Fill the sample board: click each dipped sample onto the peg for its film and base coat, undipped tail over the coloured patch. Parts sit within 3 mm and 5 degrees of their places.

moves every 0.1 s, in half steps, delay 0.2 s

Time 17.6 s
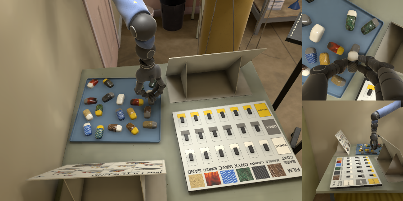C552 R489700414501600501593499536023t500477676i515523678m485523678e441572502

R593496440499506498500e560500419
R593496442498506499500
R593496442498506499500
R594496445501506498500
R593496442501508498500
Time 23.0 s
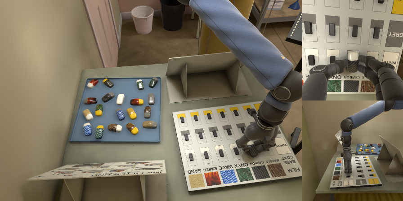C552 R587709349505600501599495511023t500478676i515524678m485524678e526584433

R503494503
hold
R503494503
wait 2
R503496503t500514495i500489497m500490497
Rt500501500i500499500m500499500
R503498503t500499500i500501500m500501500
R503498503t500498500i500503500m500503500
R501492502t500497500i500504500m500504500
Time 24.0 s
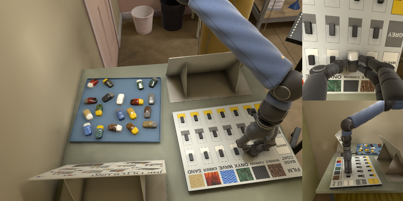C552 R588709350505600501599495512027t500475676i515524679m485524678e526584434

R501484502t500494500i500506500m500506500
R501468502t500494500m500504500
R497456503
R481462507500496500500m500501500e489474501
R459478514499490502500e475484508
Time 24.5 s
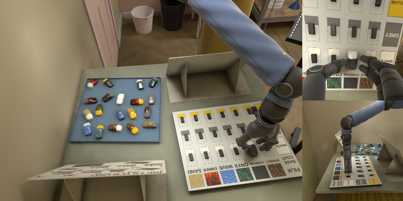C552 R588704349505600501599495512039t500469677i515530678m485530678e525582434

R435486517499488502500e457486513
R419492521500488500500
R408492525500486500500
R401496527502486501500
R401496527501486502500
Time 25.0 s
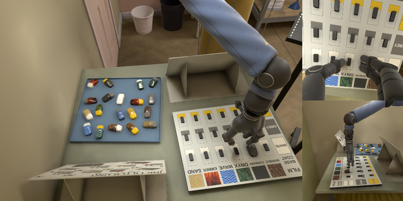C552 R572700353504600500598496521040t500468677i515531678m485530678e513575438

R401496527499488502500
R401496527499488502500e442490532
R399496526499486502500e443490532
R402496525499486502500e445494533
R401498527502488501500e450496532
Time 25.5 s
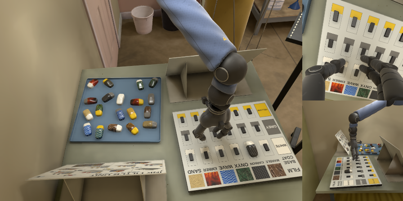C552 R544700360503600501594497533040t500468677i515531678m485530678e494572447

R401498527502488501500e451498534
R400494524499486502500e453496535
R401496527499486502500e455496535
R402494525499488502500
R401498527499488502500
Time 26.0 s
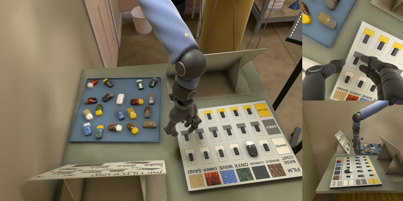C552 R516700367502600501589498545040t500468677i515531678m485530678e478569458

R402496525499486502500
R401496527499486502500
R402496525499486502500e464518534
R402500525499488502500e466520532
R405506528499488502500
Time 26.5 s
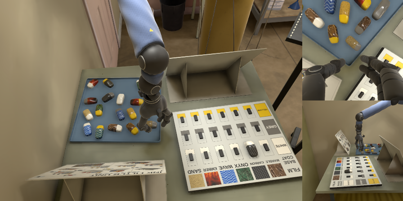C552 R489700373501600501583499556040t500468677i515531678m485530678e465568469

R419510523499488502500
R437514518499488502500
R461516512499488502500
R481514507499492502500
R495510503
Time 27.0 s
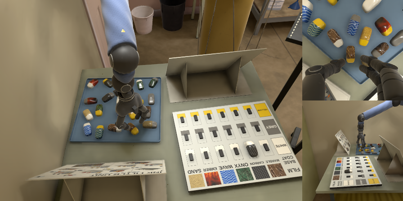C552 R467703379501600501576499565040t500468677i515531678m485530678e457571478

R499506502
hold
hold
R503496503
hold
hold
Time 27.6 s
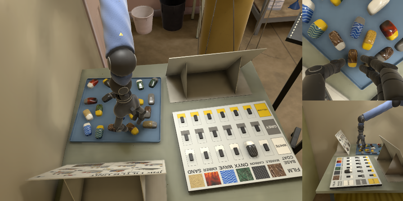C552 R465706379500600500574500567040t500468677i515531678m485530678e457572478

hold
R503496503
hold
R503496503
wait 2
R502512501
R502526501500498500500
R504530501
R502524501
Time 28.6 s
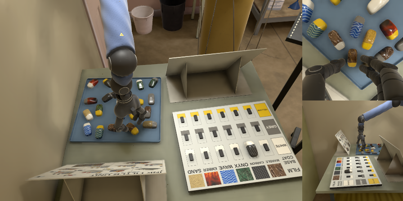C552 R465707379500600500574500567040t500468677i515531678m485530678e457573478

R501518502
R503510505
R503504505
Re502528499
R501504502
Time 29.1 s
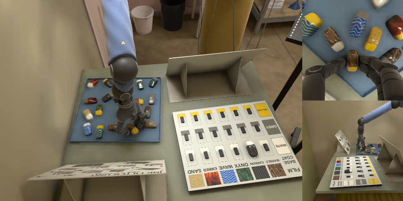C552 R465713379500600500573500568040t500468676i515531678m485530678e458576476

Rm500501500
hold
R501498502
R501492502t500501501
hold
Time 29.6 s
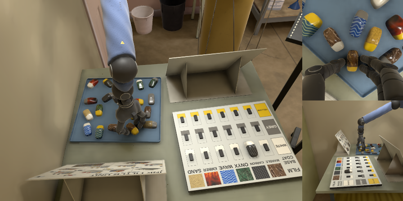C552 R465713379500600500574500568040t500468676i515531678m485530678e458579477

hold
hold
R503494503
Rt500499499
hold
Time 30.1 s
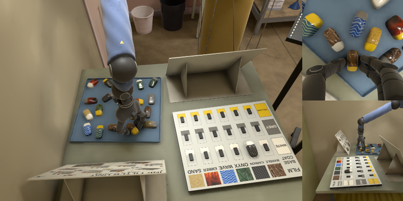C552 R465713379500600500573500568040t500468677i515531678m485531678e457578477

Rt500506500i500494500m500496501
Rt500505500m500496500
Rt500505500i500494500m500495500
Rt500505500i500494500m500494500
Rt500505500i500494500
Rt500505500i500494500m500495500
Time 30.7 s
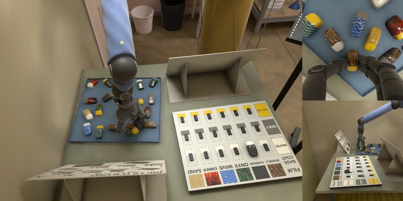C552 R465713379500600501573500568031t500473677i515526678m485527678e457578477

Rt500505498i500496498m500496498
Rt500515494i500488495m500489496
Rt500524489i500481492m500482493
Rt500527488i500479492m500480493
R503492503i500479492m500479492
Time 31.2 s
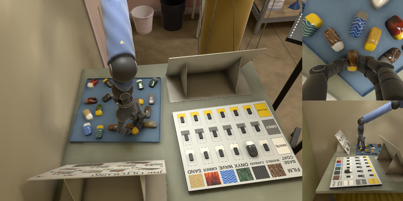C552 R465713379500600501573500568024t500476676i515522678m485523678e457578477

R503484503
R501472502
R501460502
R515454504500490500500
R537454508500472500500
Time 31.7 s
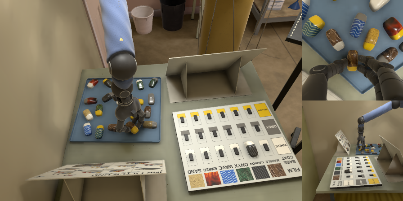C552 R465709379500600500573500568023t500477676i515522678m485523678e457577478

R561460511500456500500
R584470513500450500500
R600482515502448499500e521480477
R608490515502446499500e529480469
R612496514502446499500
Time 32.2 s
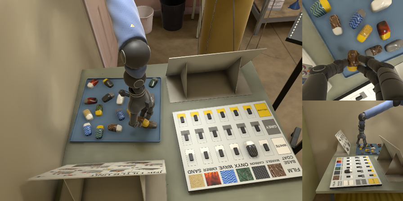C552 R480700381500600500547500588023t500477676i515522678m485523678e456571479

R612498516502448499500
R612496516502446499500
R611496518501446498500
R611496518501448498500e545488458
R609496517502448501500
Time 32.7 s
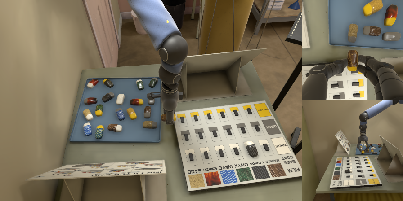C552 R510700385499600502497498600023t500477676i515522678m485523678e464566471

R614496517502446501500
R614498517502448499500
R610496516501448498500
R609498517501448498500e562488457
R609496517500448500500
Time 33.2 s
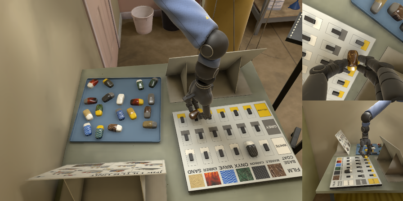C552 R540700388498600503450497586023t500477676i515522678m485523678e477562460

R614494517502446501500
R612496516502446501500
R611498518500448500500
R612498516500448500500e581492460
R612498516500448500500e590490460
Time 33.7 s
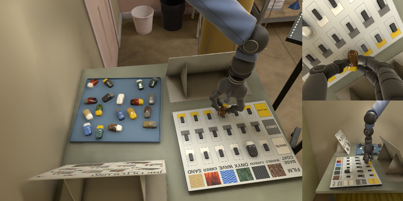C552 R570700392496600502414496551023t500477676i515522678m485523678e496559447

R603500516500446500500
R585504515500446500500
R559506510501454498500
R531506507501466498500
R514504504500478500500
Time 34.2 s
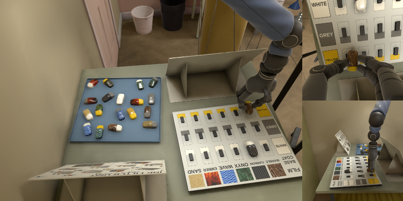C552 R596701396495600500400495503023t500477676i515522678m485523678e518556438

R505502504500490500500
hold
hold
hold
hold
R501512502
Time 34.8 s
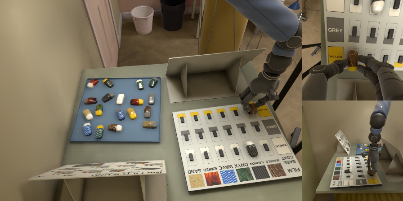C552 R599702396495600500401495489023t500477676i515522678m485523678e522556436

R501524504
R501520504
R501506502
hold
R501498502
